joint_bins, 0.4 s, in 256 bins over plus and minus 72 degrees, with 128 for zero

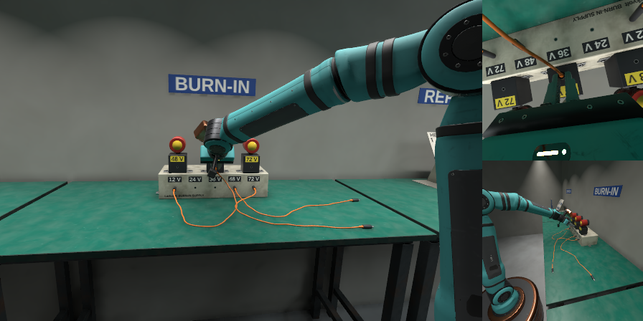R joints -47 4 108 -61 36 80, 661 480 934, 81 12 -57, -14 99 0, 11. Camera -256 401 1132, 98 -2 -19, -1 -100 3

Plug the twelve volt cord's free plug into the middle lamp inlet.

128 128 128 128 129 129 58
